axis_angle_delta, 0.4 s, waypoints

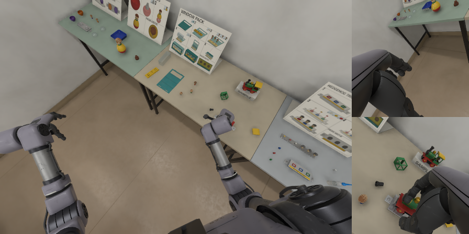R 376 -360 127, 0 -2 -100, 52 -85 2, 14, tips 15 26 124, 22 67 126, 5 44 74, -11 40 66, -27 37 59. L 593 425 250, 0 0 -100, -100 0 0, 96, tips 15 12 123, 26 -105 124, 5 -106 125, -16 -106 122, -40 -102 103. Base. Camera 212 -20 882, 34 -13 -93, -36 -93 0

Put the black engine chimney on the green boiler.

right position: 6.2 -2.3 -3.0; rotation: -0.72 0.46 0.53 26.9; gripper: 1.4; thumb: 0.0 0.0 0.0; index: 0.0 0.0 0.0; middle: 0.0 0.0 0.0; ring: 0.0 0.0 -0.1; little: -0.1 0.0 -0.1
left position: 0.0 0.0 0.0; thumb: 0.0 0.0 0.0
base: 0.0 0.0 0.0
